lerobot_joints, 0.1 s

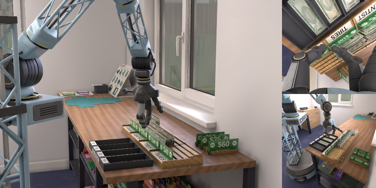R joints 76 41 54 127 -55 32 2, 524 -252 157, 13 5 -99, 96 25 14, 13, tips 0 -19 176, 30 125 157, 0 17 178, -30 125 157. Torso joints 517. Base. Camera -819 -1223 539, 79 59 -15, 60 -80 0
{"j1.pos": 76.0, "j2.pos": 40.7, "j3.pos": 53.8, "j4.pos": 127.4, "j5.pos": -54.5, "j6.pos": 32.1, "j7.pos": 2.5, "grip.pos": 8, "thumb_x.pos": 0.0, "thumb_y.pos": -19.2, "thumb_z.pos": 176.0, "index_x.pos": 30.3, "index_y.pos": 124.5, "index_z.pos": 157.2, "middle_x.pos": 0.0, "middle_y.pos": 17.0, "middle_z.pos": 177.8, "ring_x.pos": -30.3, "ring_y.pos": 124.9, "ring_z.pos": 156.7, "t1.pos": 516.8, "forward.pos": 0.0, "left.pos": 0.0, "turn_left.pos": 0.0}

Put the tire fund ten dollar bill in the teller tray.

{"j1.pos": 67.7, "j2.pos": 41.3, "j3.pos": 49.2, "j4.pos": 120.6, "j5.pos": -51.0, "j6.pos": 36.8, "j7.pos": 16.2, "grip.pos": 9, "thumb_x.pos": 0.0, "thumb_y.pos": -19.9, "thumb_z.pos": 175.9, "index_x.pos": 30.3, "index_y.pos": 124.3, "index_z.pos": 157.9, "middle_x.pos": 0.0, "middle_y.pos": 17.1, "middle_z.pos": 177.8, "ring_x.pos": -30.3, "ring_y.pos": 124.8, "ring_z.pos": 156.7, "t1.pos": 516.8, "forward.pos": 0.0, "left.pos": 0.0, "turn_left.pos": 0.0}
